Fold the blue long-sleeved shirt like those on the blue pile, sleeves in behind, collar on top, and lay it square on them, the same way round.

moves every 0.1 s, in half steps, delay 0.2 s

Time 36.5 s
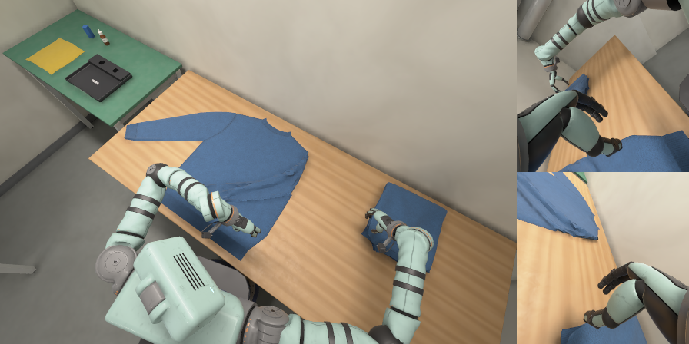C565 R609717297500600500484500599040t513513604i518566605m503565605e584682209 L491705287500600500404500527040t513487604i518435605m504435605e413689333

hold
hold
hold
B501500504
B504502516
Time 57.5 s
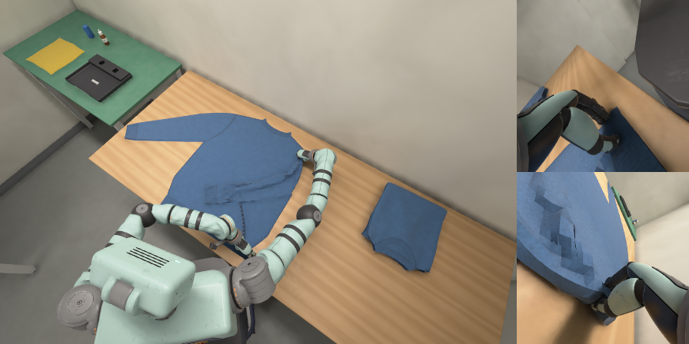C565 R557759390508596525416493554000t512530605i518539604m504538605e548711301 L488759277501600499417501555027t513481604i518443605m504441605e398707302

L494502503t500497500i500506500m500506500
L494504503t500496500i500506500
L494504501t499497500i500506500m500505500
L492502501t499497501i500506500m500506500
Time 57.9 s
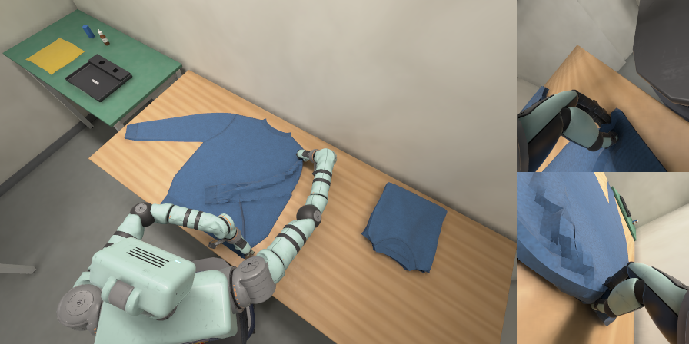C565 R557759390508596525416493554000t512530605i518539604m504538605e548711301 L487759278501600499417501555017t513477604i518448606m504446605e397707302

L494502503t499497501i500507500m500506500
L494502503t500497501i500507499m500506500
Lt500496500i499507498m500506499
Lt499495500i499506498m500506499
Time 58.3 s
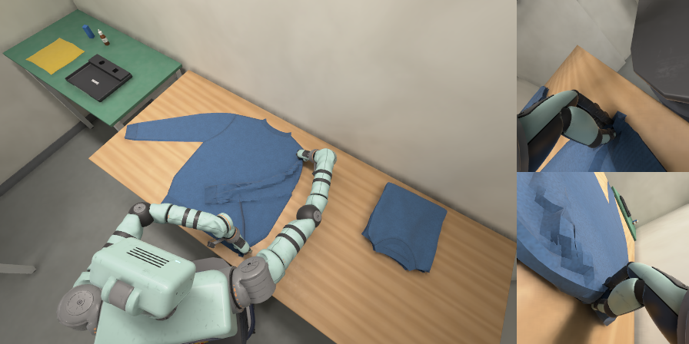C565 R557759390508596525416493554000t512530605i518539604m504538605e548711301 L486759279501600499417502555004t513471605i518455606m504453606e396707302

Lt500495500m500506500
Lt500499500m500506500
Lt501484494i499510496m500506497
Lt503470485i497520490m501511493
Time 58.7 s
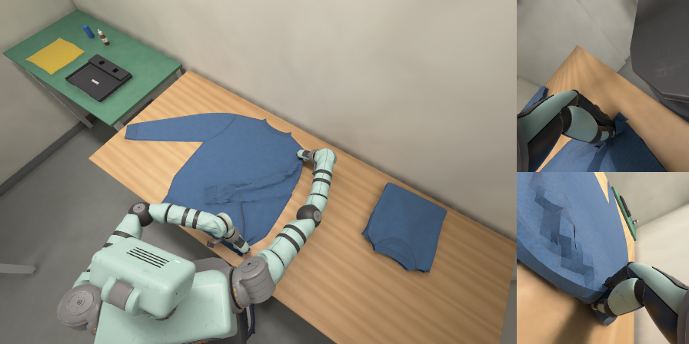C565 R557759390508596525416493554000t512530605i518539604m504538605e548711301 L486759279501600499417502555000t513469605i518458605m503457606e395707303

Lt505460476i496526484m502513490
Lm502513491
Lt506465478i497519487
Lt506466478
